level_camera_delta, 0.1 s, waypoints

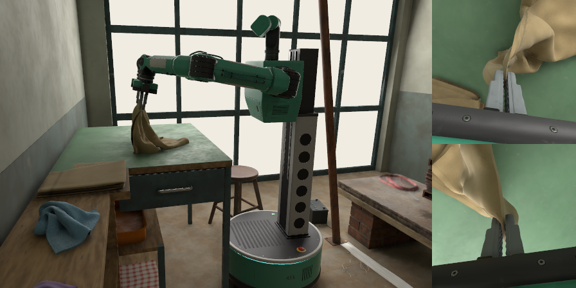R -432 211 1787, -20 98 -5, -94 -21 -28, 6. L -351 205 1511, -19 98 -5, 94 20 27, 4. Base. Camera 1225, 0 25 97, 100 -1 0

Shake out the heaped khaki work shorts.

R472537494501500497501 L473536492498500507502 B500500500
